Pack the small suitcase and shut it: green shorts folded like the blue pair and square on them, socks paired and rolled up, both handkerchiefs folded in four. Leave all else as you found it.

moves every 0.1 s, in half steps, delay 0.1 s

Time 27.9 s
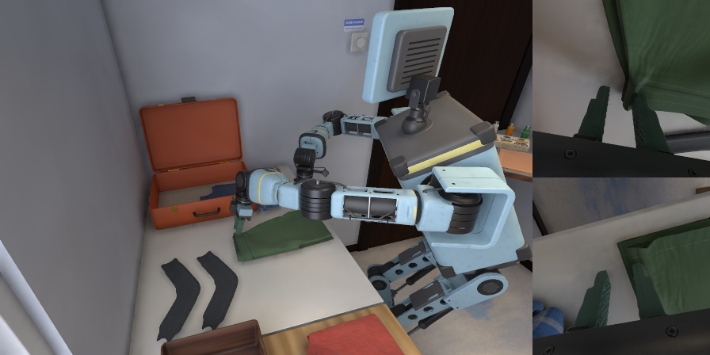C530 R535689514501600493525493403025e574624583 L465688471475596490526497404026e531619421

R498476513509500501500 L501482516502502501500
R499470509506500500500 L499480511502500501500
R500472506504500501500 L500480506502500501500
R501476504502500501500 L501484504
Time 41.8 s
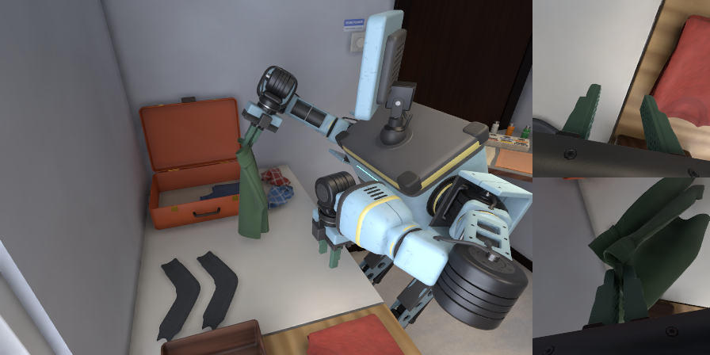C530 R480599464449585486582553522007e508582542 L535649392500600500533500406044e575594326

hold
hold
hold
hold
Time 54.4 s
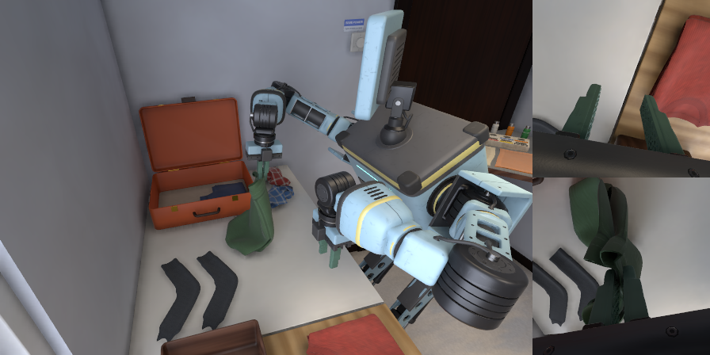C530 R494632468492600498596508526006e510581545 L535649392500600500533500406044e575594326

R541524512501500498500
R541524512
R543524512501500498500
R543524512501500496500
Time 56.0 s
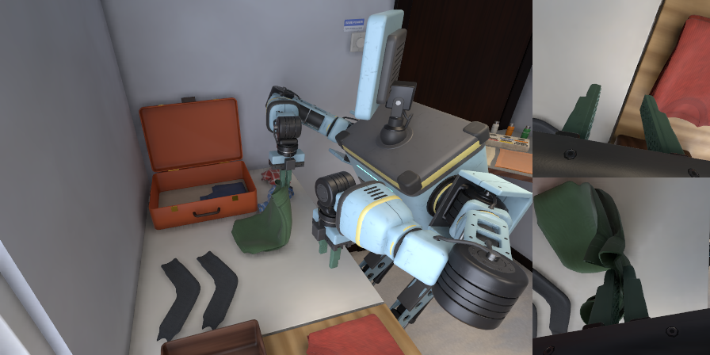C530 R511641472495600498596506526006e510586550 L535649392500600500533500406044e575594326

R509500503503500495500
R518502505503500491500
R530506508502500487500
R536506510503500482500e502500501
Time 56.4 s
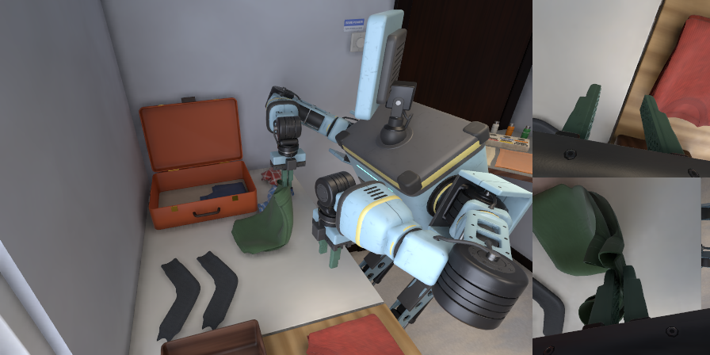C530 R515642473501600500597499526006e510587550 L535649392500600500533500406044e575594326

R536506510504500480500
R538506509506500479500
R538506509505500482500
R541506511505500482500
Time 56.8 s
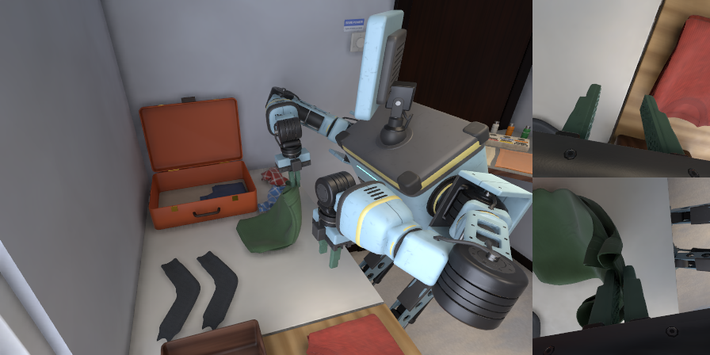C530 R523643475515599504595485526006e509588550 L535649392500600500533500406044e575594326

R541508512504500480500
R539508511505500482500
R531504507504500484500
R525502505503500489500
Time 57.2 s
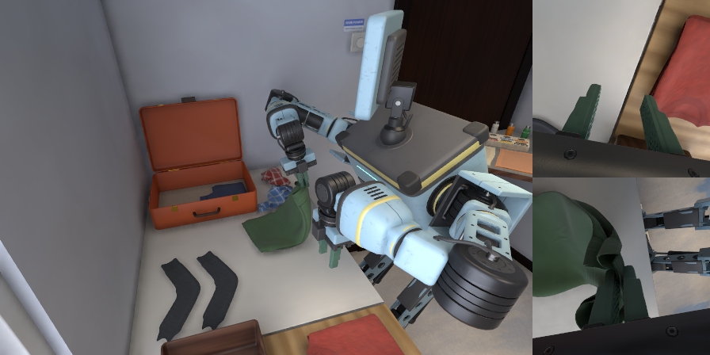C530 R531645478527596507593472525006e509590551 L535649392500600500533500406044e575594326

R514502504502500493500
hold
hold
hold
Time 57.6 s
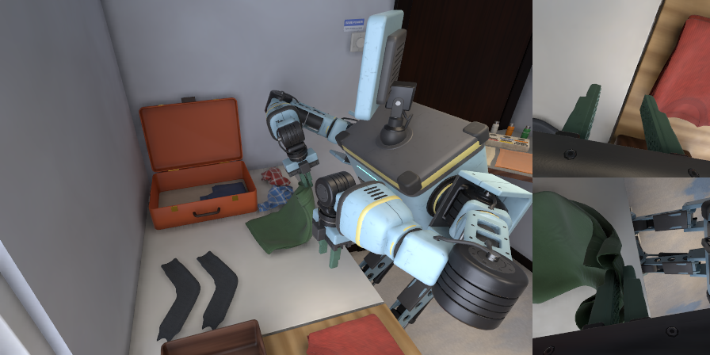C530 R533645478530595508592469525006e509591551 L535649392500600500533500406044e575594326

hold
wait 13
R494498494500494500500e497492490
R486500490500488500500e494492479
R476502484500482500500
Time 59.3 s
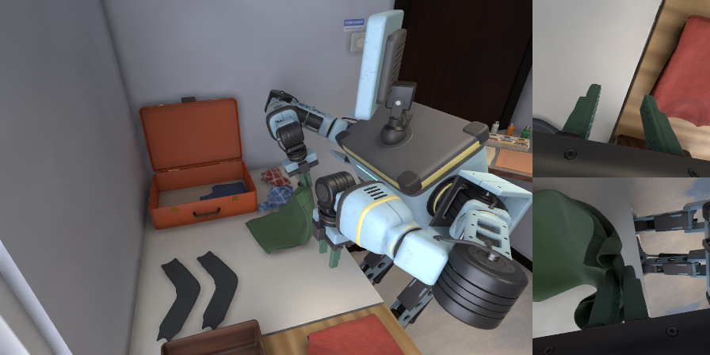C530 R532645477529595509591469529006e508589549 L535649392500600500533500406044e575594326

R472502483500478500500
R471502482500476500500
R469504480500476500500
R467504481500476500500
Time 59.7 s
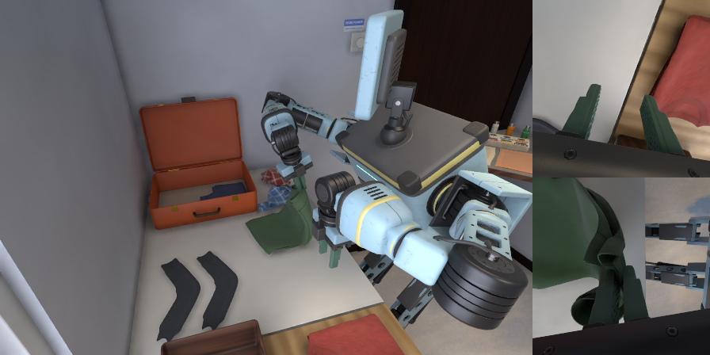C530 R525646473528595514585469544006e505590542 L535649392500600500533500406044e575594326

R469504480500476500500
R466504479502478499500e489496464
R466506479501482498500
R467508481503486497500
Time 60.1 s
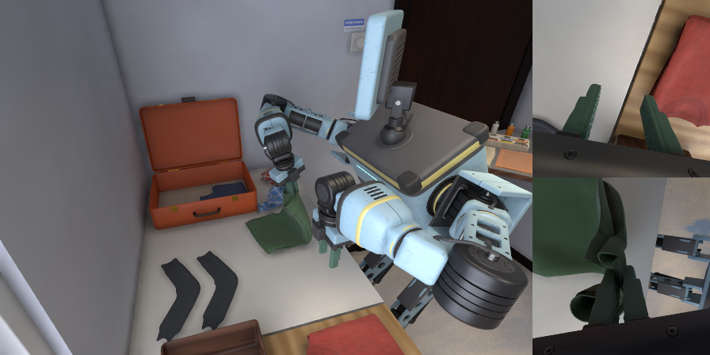C530 R518647468526595519576468556006e502591535 L535649392500600500533500406044e575594326

R467512481503490495500
R467512481505494494500
R467514481505494496500
R469516482503494497500
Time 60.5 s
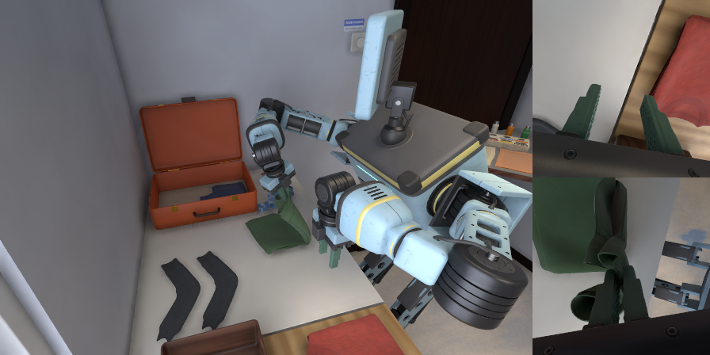C530 R511650464528593524571463560006e499593528 L535649392500600500533500406044e575594326

R469518482503494495500
R469518482505496494500
R470518484505496496500
R477514486503496497500e496504474
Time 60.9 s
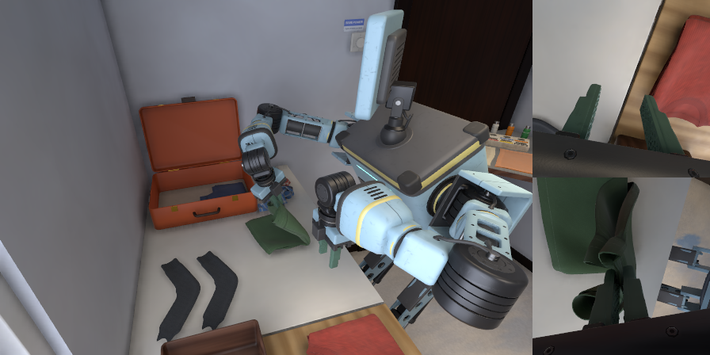C530 R504654461531591527568459561006e498597522 L535649392500600500533500406044e575594326

R483510491501496498500
R490504495
hold
hold
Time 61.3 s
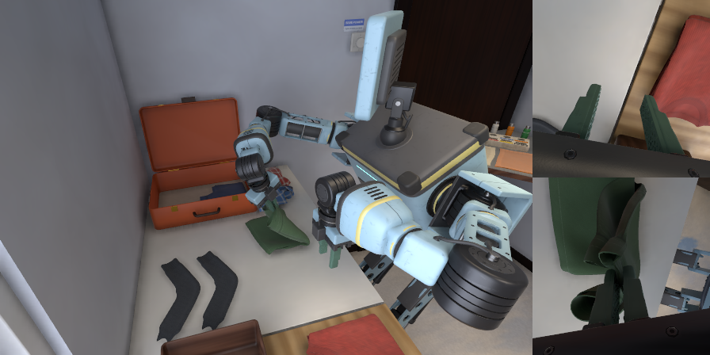C530 R502655459531591529566458562006e497597519 L535649392500600500533500406044e575594326

hold
hold
hold
hold
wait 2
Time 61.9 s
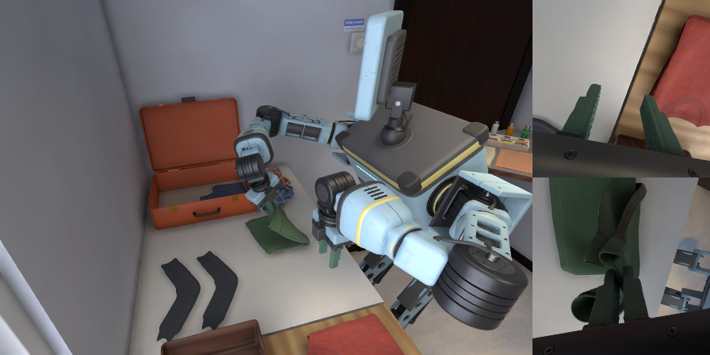C530 R502655459531591529567458562006e497597519 L535649392500600500533500406044e575594326

hold
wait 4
R495506497
R488514493500502500500
R481522487502504499500
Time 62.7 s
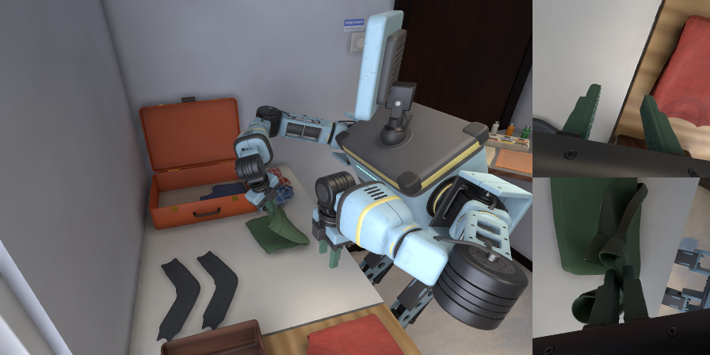C530 R500656459531591528567458561006e497598519 L535649392500600500533500406044e575594326

R477526486502504499500
R475528487500504500500
R475528487500504500500
R477528486499506498500
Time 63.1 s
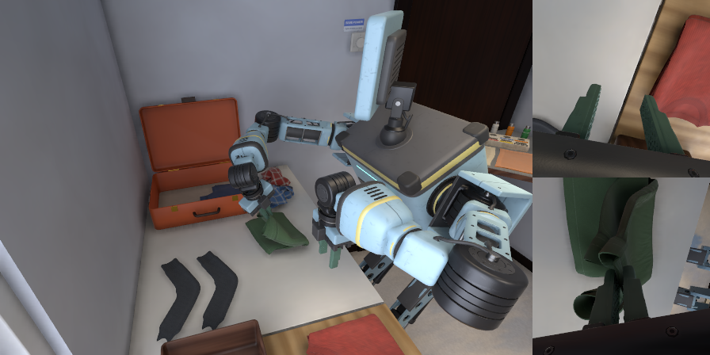C530 R495662456532590528569457559006e496602515 L535649392500600500533500406044e575594326

R477528486500506500500
R476528489500506500500
R476528491502506499500e499514484
R477528492502506499500e499514484
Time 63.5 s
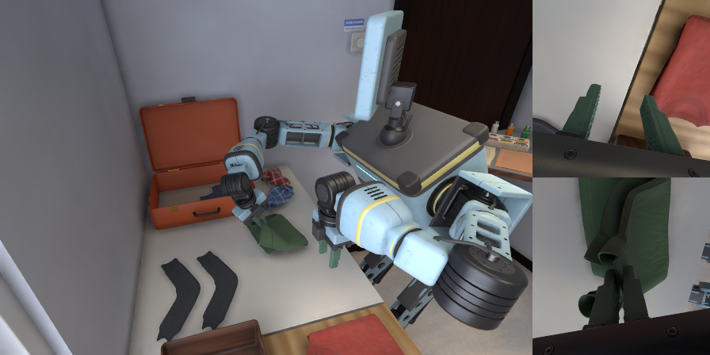C530 R490669453534590527571456555006e496606511 L535649392500600500533500406044e575595326

R479530492501506498500e501512483
R479530494499506498500e499516484
R477530494500508500500
R479534498501508498500
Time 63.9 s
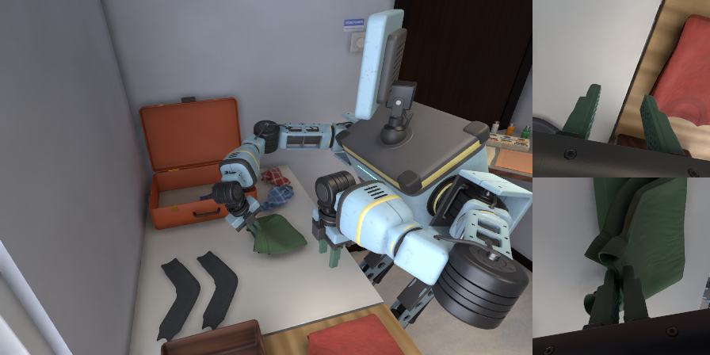C530 R486675452537589525573455551006e495609507 L535649392500600500533500406044e575594326

R479530498501508498500
R481534500501510498500
R484534501502510499500
R487536504502510499500
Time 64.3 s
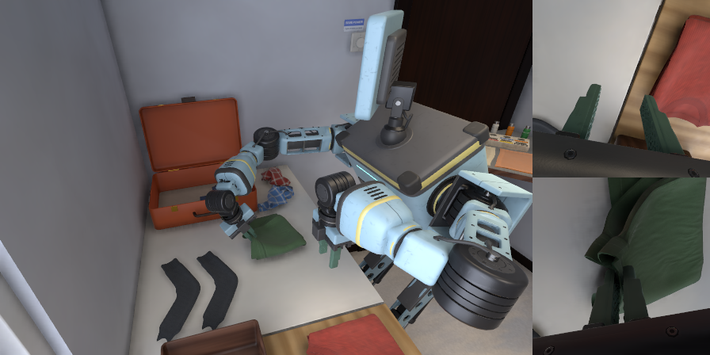C530 R481682452540588524576453546006e495615504 L535649392500600500533500406044e575594326

R487534506500510500500
R490528507500510500500
R494520506
R497512503500504500500
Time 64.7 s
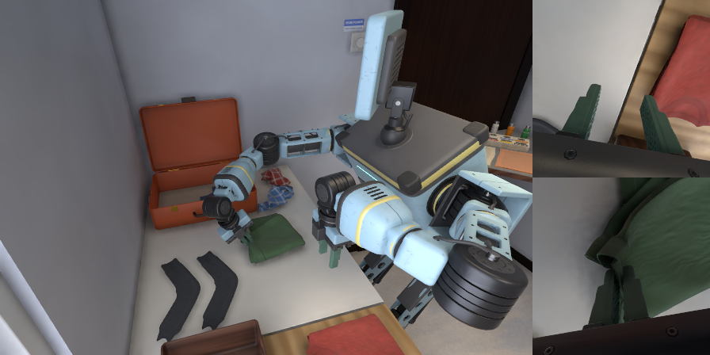C530 R479688453542588521578453541006e496619504 L535649392500600500533500406044e575594326

hold
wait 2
R501500498
R502502493502500499500
R503506489503500497500
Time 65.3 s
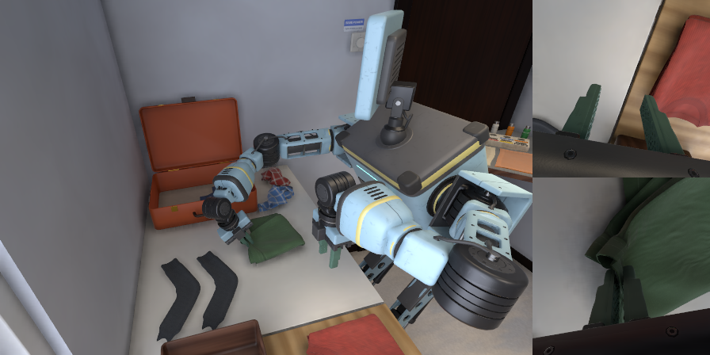C530 R479689453542588521579453540006e496619504 L535649392500600500533500406044e575594326

R504508486503500495500
R505508488
R502504493
R501502496
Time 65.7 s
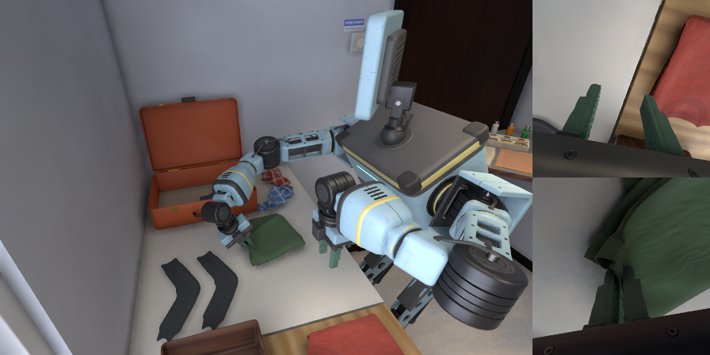C530 R480691450544587522578451539006e496621500 L535649392500600500533500406044e575594326

Re500494494
hold
hold
hold
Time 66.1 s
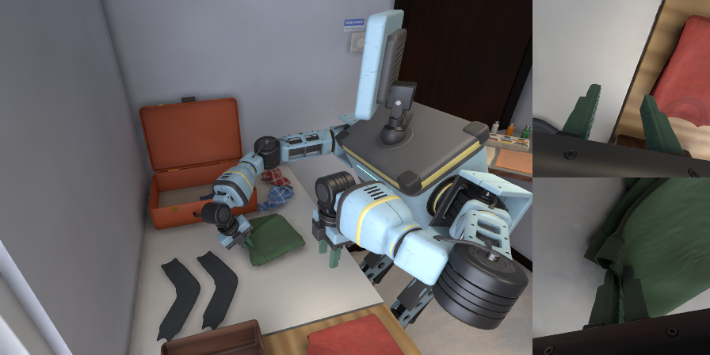C530 R480691450544587522578451539006e496620499 L535649392500600500533500406044e575594326

R493498496497500505517
R485496492495500510500
R475492487492500515500
R468490485491500517500
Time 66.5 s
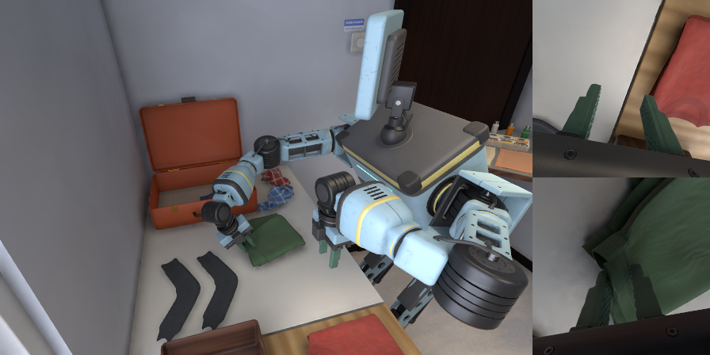C530 R478690449540589520580455541023e496619500 L535649392500600500533500406044e575594326

R466486485491500519500
R471484486491500519500
R481476491491502517500
R491468499491504517500
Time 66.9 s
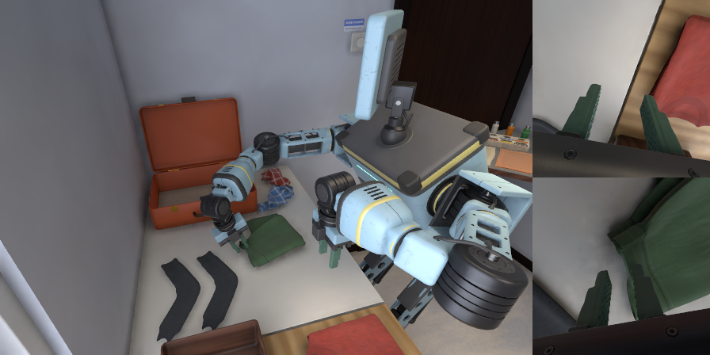C530 R471687446527595514585470543023e496615503 L535649392500600500533500406044e575594326

R497464503492504515500e496466535
R497464505495502512500e501464529
R497464505497502509500
R497466505496502507500
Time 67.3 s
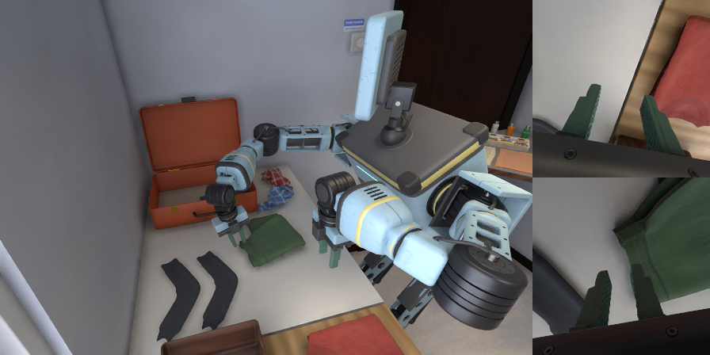C530 R470679446517598508589481542023e495608509 L535649392500600500533500406044e575594326

R497474505495502506500
R499480504497500505500
R501488502499500502500
hold
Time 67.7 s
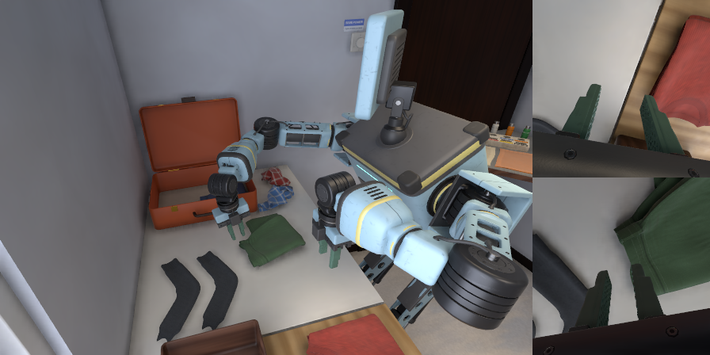C530 R470674447513599506590486542023e496605513 L535649392500600500533500406044e575594326

hold
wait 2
L501502504502500499500
L503504511506498498500
L504506520509496495500
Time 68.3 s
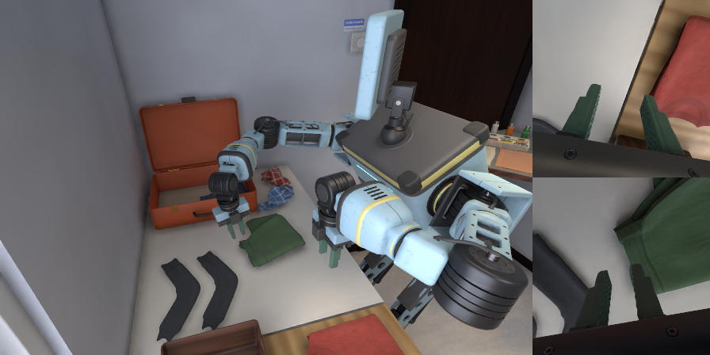C530 R470674447513599506590486542023e496606513 L536649393500600501533501406044e575595326

L506508525511494495500e495500504
L508510533515494493500e497496503
L511510543519492492500e492502507
L511510551524490489500e491506505
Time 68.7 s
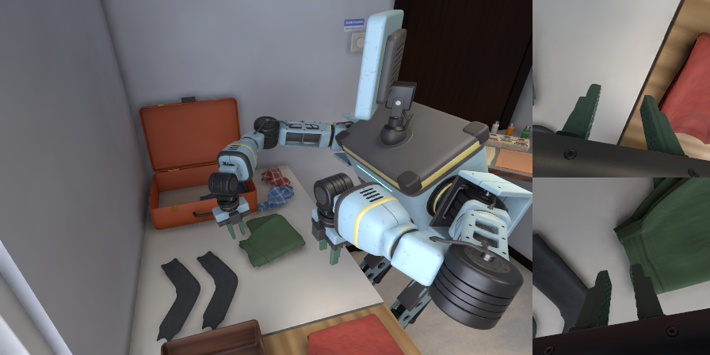C530 R470674447513599506590486542023e496606513 L537651399505599511537508408044e573595327

L513508557527486486500e491506505
L512506561529484485500e488510508
L514504567530482482500e487514506
L513500571532478480500e487512506
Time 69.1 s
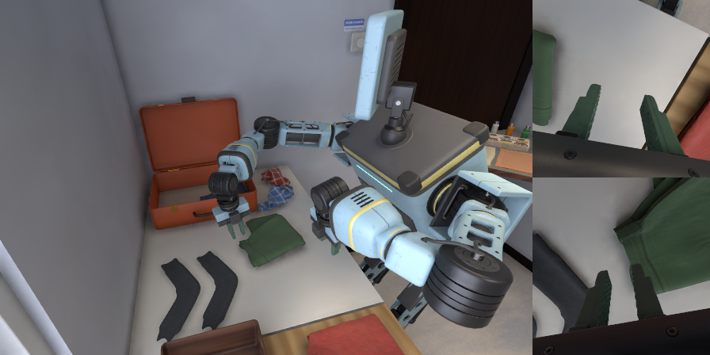C530 R470674447513599506590486542023e496606513 L540653412513594531548521415044e571597328

L511496576535474477500e486512508
L507492579536470474500e486512508
L505488578535466471500e485512511
L499482578536464468500e486514508
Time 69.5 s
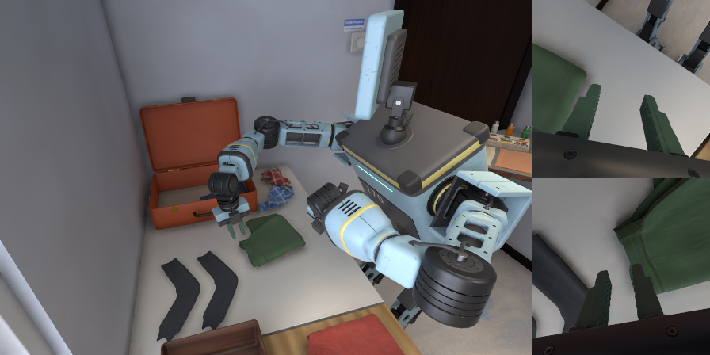C530 R470674447513599506590486542023e496606513 L542652429520580556569529434044e567599331

L490480576538460466500e485518507
L480478571536456462500e484516509
L470478566533452458500e483512512
L460480560532448455500e481516514
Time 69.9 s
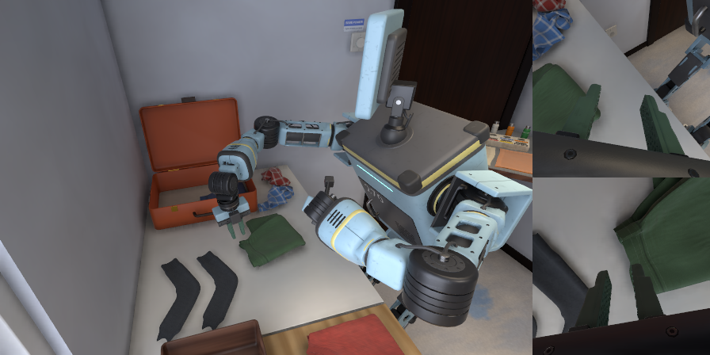C530 R470674447513599506590486542023e496606513 L540647445517557580592520466044e564602333

L449482553532446453500e485518511
L439488541531442451500e485520511
Re499498496 L432494531529440449500
L427504520525438444500
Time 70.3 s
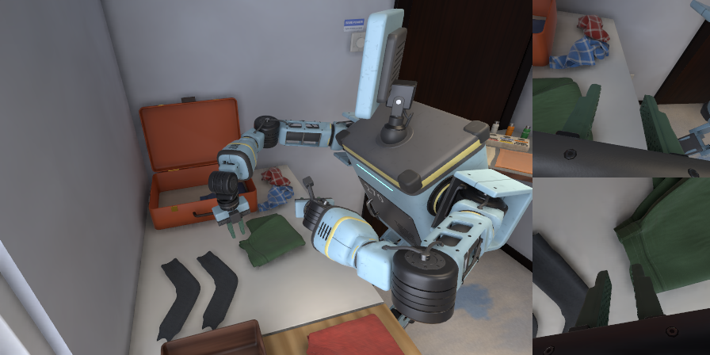C530 R470674447513599506590486542023e495606513 L528645455497535594599487508044e560607336

L421500509526434442500
L420514497527432437500
L420516485526430436500
L427518472526430434500e492512509
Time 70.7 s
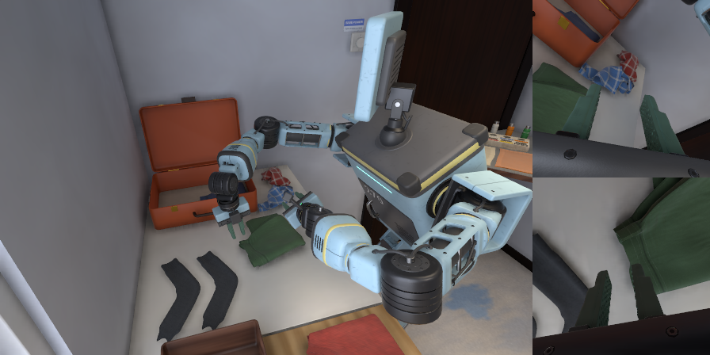C530 R470674447513599506590486542023e496605513 L511645457464526590569442544044e557609339

L439520464527430431500
L452524460527432431500
L466526458528436433500
L479526458526438436500
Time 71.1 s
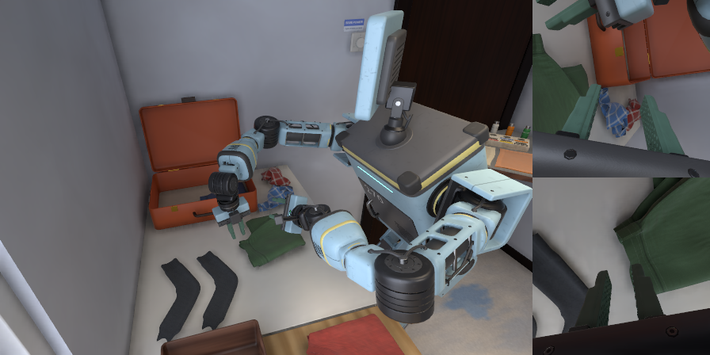C530 R470674447513599506590486542023e496605513 L499650450439537570504413549044e556611340

L493526458523442437500e497504505
L507526460519446440500
L519528461518448442500
L529530464515450445500
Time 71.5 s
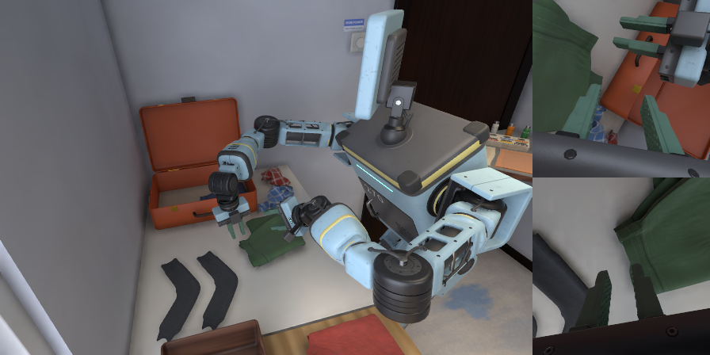C530 R470674447513599506590486542023e496605513 L498656441435557550447419524044e556611340

L538526466511454447500e499502502
L543524470508458450500e499504498
L548522471505460455500e499502498
L552518472501462456500e498500501
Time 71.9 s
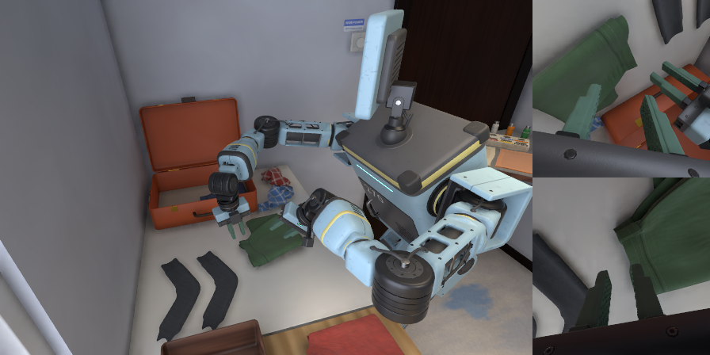C530 R470674447513599506590486542023e496605513 L507661433447578534416445495044e556612340

L553514475498468461500e497498505
L554512477497472463500e497500505
L552508480498474465500
L550504480497476470500
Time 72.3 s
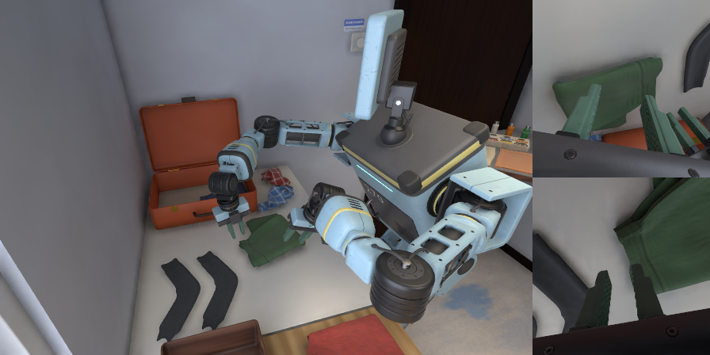C530 R470674447513599506590486542023e496605513 L518664428465591522408471474044e555612341

L545500482494480475500e499500502
L541500483495484476500e500506500
L536500487496488480500
L528500489495490485500
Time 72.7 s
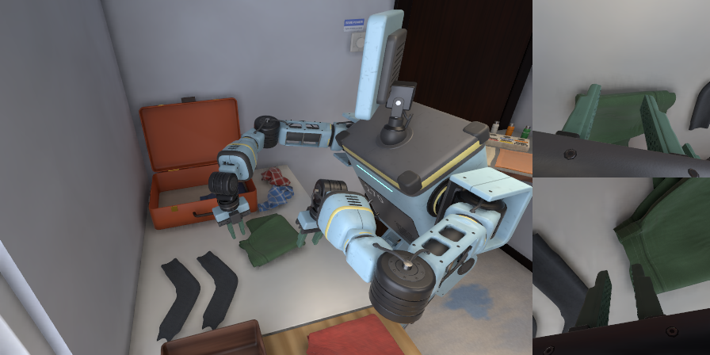C530 R470674447513599506590486542023e496605513 L528664424480597515409487462044e556612340

L522498491496492487500
L517498493497494490500
L509498495498496494500
hold
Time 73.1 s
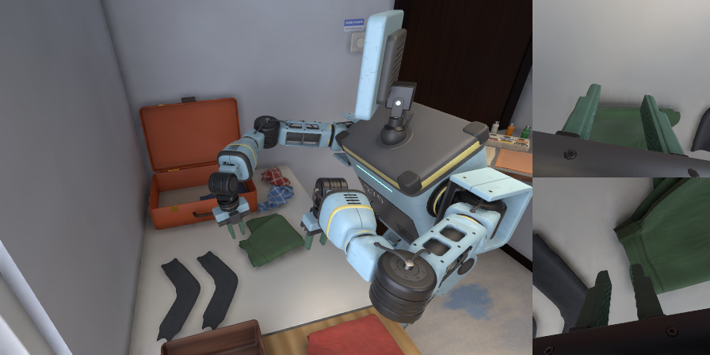C530 R470674447513599506590486542023e496605513 L532664422488599512410494457044e556611341

L500500500
hold
hold
R511498515499500502529 L499502509500500500508
R522494531499500504500 L495506518
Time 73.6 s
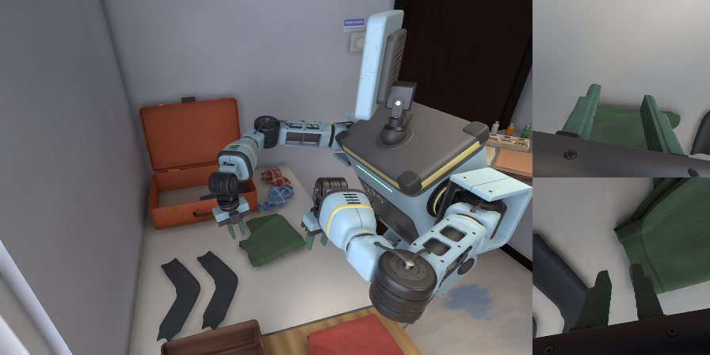C530 R471674448512599505590487542027e496605514 L532664423488599512410494457050e555611341

R531492547497500505500 L494508527
R540490555496498507500 L492510534501500502500
R545492559496498507500 L490512536
R545494559498500507500 L490514536501500502500
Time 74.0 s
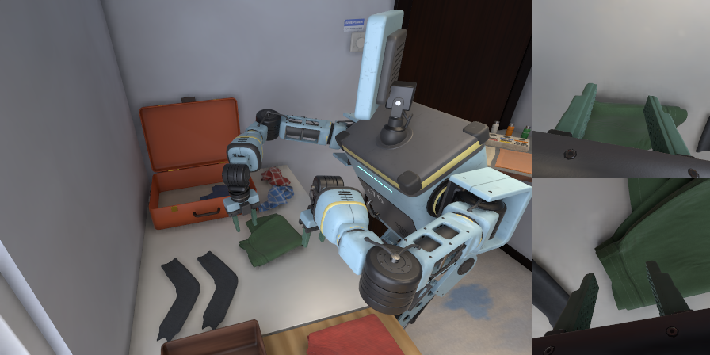C530 R479672459507600503590493543052e498602530 L530666429487598512410494457052e551613347

R547498557496500507500e522490573 L489516539501500502500
R548500554496498507500 L488518541
R551500551497498509500 L486518544501500502500
R555504550497500509500 L485522548
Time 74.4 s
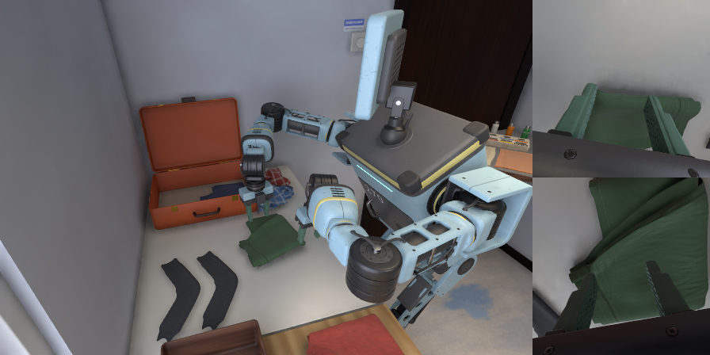C530 R490672471500600500590500544052e503601546 L528670438486598512410493457052e546615355

R554510548496500507500 L486526550
R553520544498500507500 L486528550
R554528540498500507500e524514545 L484528551
R552532534496500507500e525514541 L484530549
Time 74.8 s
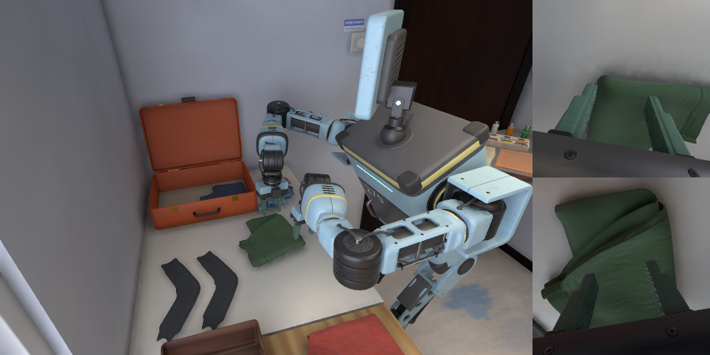C530 R502675481494600497590507543052e509604557 L525676449486598512410493457052e542619366

R542530527496500507500e519514530 L486526542
R531526518 L492522530
R514512506 L495508516
hold
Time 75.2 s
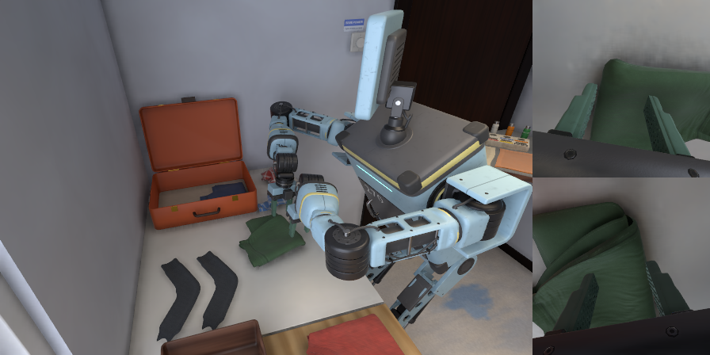C530 R509680485490599495590511543052e512606562 L523680456486598512410493457052e540622373

R500500500
hold
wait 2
R502508499 L500508500
R504516499499500502500 L502516501
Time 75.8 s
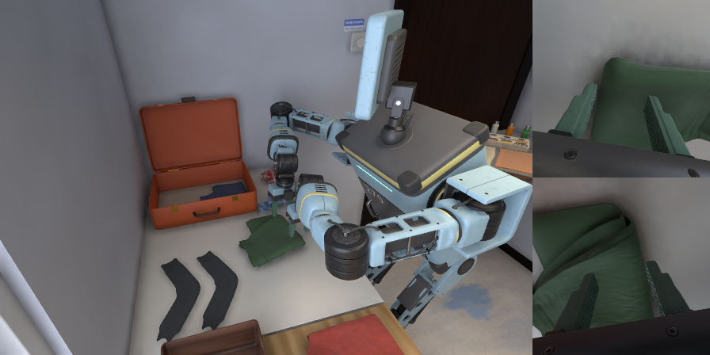C530 R509680485491599496590510543052e512607562 L522680456486598512410493457052e540622373

R506524498 L503524503498500501500
R506528498498500501500 L503528503
R504530499498498501500 L501530502497500503500
R502530499 L500530500
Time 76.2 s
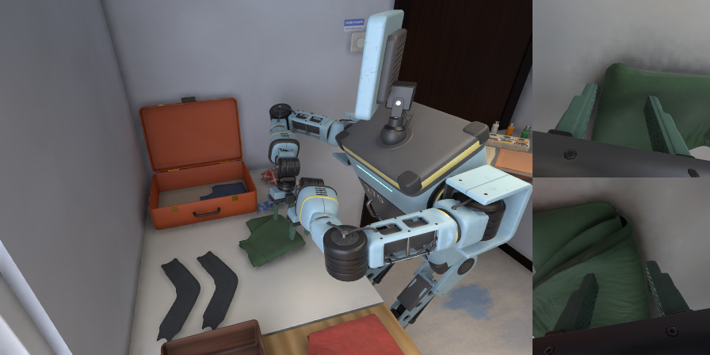C530 R510686484490599494589512543052e512610561 L523686457486598511410492457052e540625374

R500530500498500501500 L500530500
R500528500 L500530500
R500524500 L500524500
R500518500 L500518500
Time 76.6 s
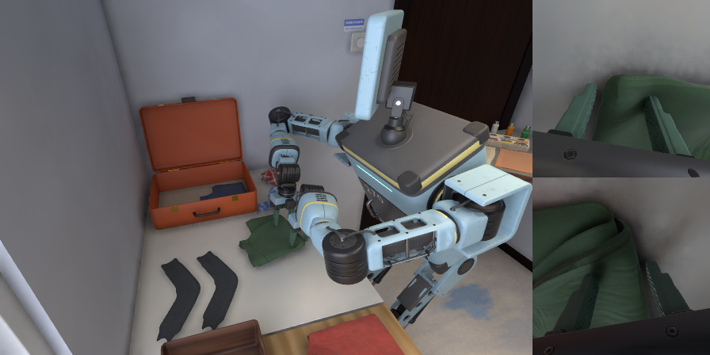C530 R510692484489599493589512544052e511613561 L523692457485598510410491457052e540628375

hold
R500504500
hold
hold
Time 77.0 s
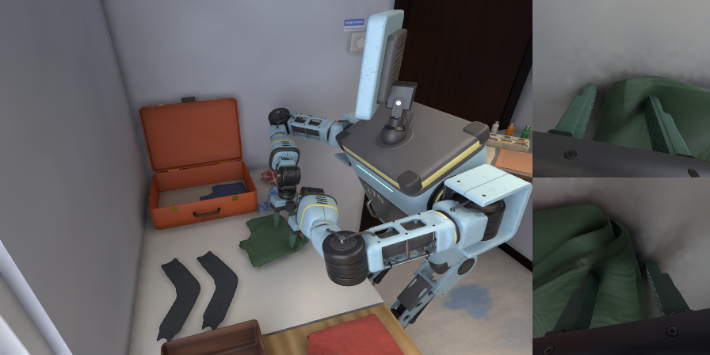C530 R510693484489599493589513544052e511613561 L523693457484598511410490457052e540629375

R483502493500500500460 L485502492499500498460
R471500488500500500460e490488486 L473500485499500498460
R478500488500500500460e492490486 L476500489500500500460e500492494
R491500497500500500490 L490500495500500500490
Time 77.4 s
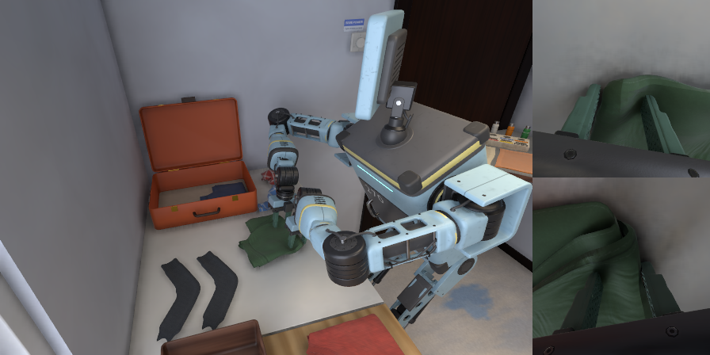C530 R507693483489599493589513544029e510612559 L520693455485598510410490457031e540628374

R498504501500500500490 L498502499500500500490
R498506501502500499491 L502504499499498498490
R500502500501500498490 L501502498499498498492
R501506502499500498494 L500504500499500498494
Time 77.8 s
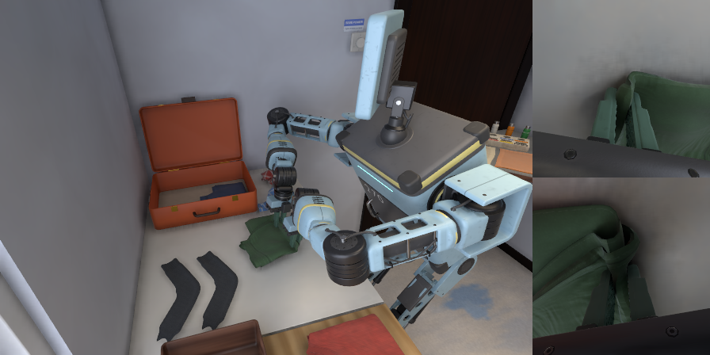C530 R506692482489599493589513544012e509612559 L519693455484598510411490456010e540628374

R499506502500502500494 L500504500500500500495
R501506502502502499495
R501506502502500499495
R501506502499500498495
